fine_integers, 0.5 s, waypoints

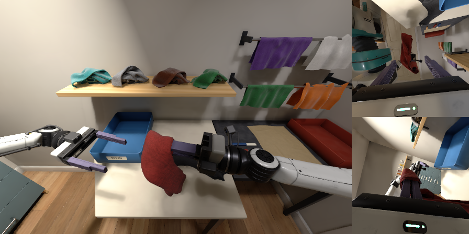R 369 52 316, 24 97 0, 17 -4 -99, 4. L 398 213 232, -22 -97 -11, 98 -22 0, 100. Base. Head 0 38. Camera 157 0 578, 79 0 -61, 0 -100 0
36923,5165,31556,-15777,530,-3246,396,39794,21261,23162,14538,11687,-13098,10003,0,0,0,-20,6590

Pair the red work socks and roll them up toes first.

36965,5181,31543,-15778,543,-3253,394,39790,21261,23169,14539,11687,-13096,10003,-3,-3,0,-25,6590
